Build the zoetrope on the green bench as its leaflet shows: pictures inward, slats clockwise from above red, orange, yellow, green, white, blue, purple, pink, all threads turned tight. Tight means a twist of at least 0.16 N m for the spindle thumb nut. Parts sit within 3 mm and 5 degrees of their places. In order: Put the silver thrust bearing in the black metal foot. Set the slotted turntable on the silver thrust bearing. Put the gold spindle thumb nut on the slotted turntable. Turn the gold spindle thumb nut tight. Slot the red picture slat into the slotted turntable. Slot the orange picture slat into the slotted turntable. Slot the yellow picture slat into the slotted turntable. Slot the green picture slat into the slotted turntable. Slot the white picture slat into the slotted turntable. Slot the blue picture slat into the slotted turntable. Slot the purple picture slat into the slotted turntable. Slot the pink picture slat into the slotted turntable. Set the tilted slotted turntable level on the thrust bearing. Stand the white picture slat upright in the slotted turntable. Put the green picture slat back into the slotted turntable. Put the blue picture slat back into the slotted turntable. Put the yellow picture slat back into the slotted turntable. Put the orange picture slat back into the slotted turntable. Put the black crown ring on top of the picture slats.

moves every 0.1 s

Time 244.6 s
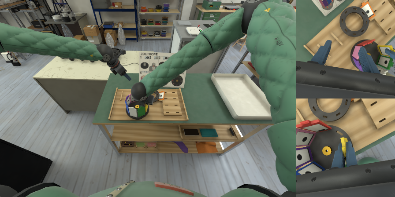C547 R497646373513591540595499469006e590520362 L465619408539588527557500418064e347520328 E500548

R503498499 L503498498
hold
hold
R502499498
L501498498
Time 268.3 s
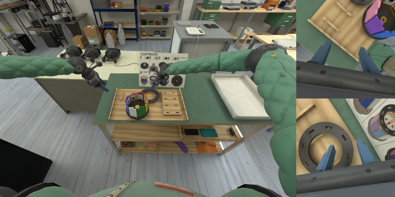C547 R508667436458589517537500593051e619557355 L431629393540589521547500412064e322537298 E500548

hold
hold
R501505498500500500497
R501512498
R501520498
R501523500
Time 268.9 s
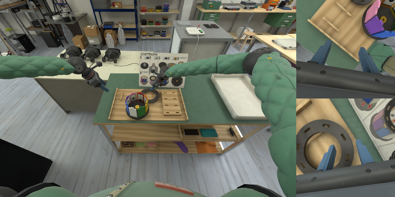C547 R508673436458589517537500593048e618561356 L431629393540589521547500412064e322537299 E500548

R501522499
R501514499
R501506499
R501501498
hold
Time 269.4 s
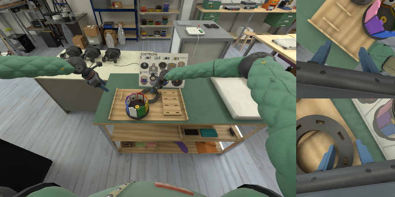C548 R508679436458589517537500593048e616565356 L431629392540589521547500412064e322537298 E500548

hold
R501499499500500500460
R501499499500500500460
R501498499501500500461
hold
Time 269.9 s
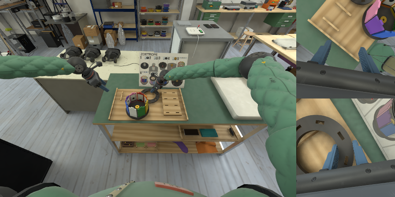C547 R508679436458589517537500593032e616565356 L431629393540589521547500412064e322537298 E500548

R501497498500500500500
R501490498e495501502
R500480499e495494503
R501471499500501500500
R501464499500502500500
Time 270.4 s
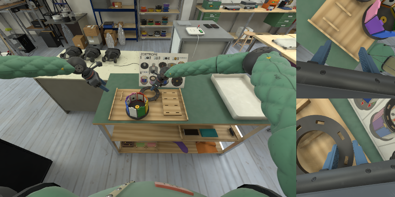C548 R508671436458589517538500592032e617560356 L431629392540589521547500412064e322537298 E500548

R501455499500503500500
R501446500500504500500
R501443499500505500500e502471499 Le505501509
R501442498499505500500e501470499
R499444493499505500500
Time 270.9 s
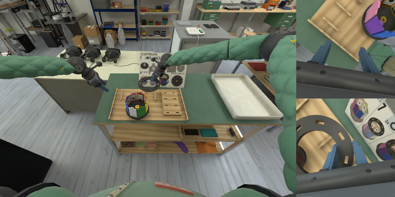C547 R508644436460589521545500589032e622542354 L431629393540589521547500412064e322536298 E500548

R496450486500506500500
R489465471500507500500
R484487456500506500500
R482498448500506501500e491484502
R482501447499506501500
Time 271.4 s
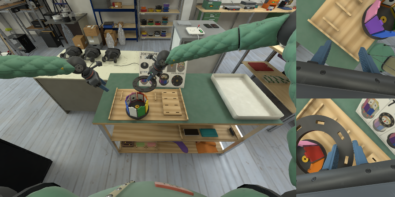C547 R501633418462589526556500583032e623527351 L431629393540589521547500412064e322537298 E500548

R481502447499506500500
R482503447499506500500
R483502451500506500500e489503506
R486503458500505500500e491505506
R490505468500503500500e489509507
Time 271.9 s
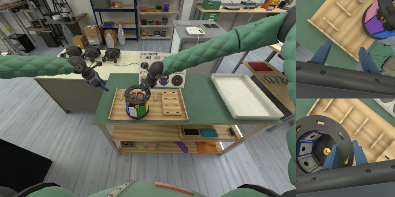C547 R492635394465589529564500577032e620524353 L431629393540589521547500412064e322537299 E500548

R495507481499502500500e492511506
R498509491e492512506
R500510496e494511505
R501506498e495508504
Re495505503
